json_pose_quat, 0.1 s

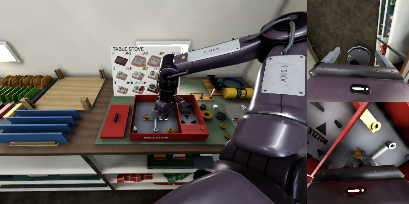R 426 -345 47, 1 0 -100, -20 98 0, 24. L 354 448 162, 0 0 -100, 71 -71 0, 110. Base. Head -36 43. Camera 121 -49 537, 59 -43 -68, -59 -81 0
{"right": {"position": [0.426, -0.345, 0.047], "rotation": [0.003, -0.099, 0.995, -0.002], "gripper": 0.024}, "left": {"position": [0.354, 0.448, 0.162], "rotation": [0.001, -0.924, -0.384, 0.002], "gripper": 0.110}, "base": [0.000, 0.000, 0.000], "head": [-0.627, 0.751]}

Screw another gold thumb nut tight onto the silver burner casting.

{"right": {"position": [0.425, -0.344, 0.046], "rotation": [0.002, -0.077, 0.997, -0.002], "gripper": 0.039}, "left": {"rotation": [0.001, -0.924, -0.384, 0.001]}}
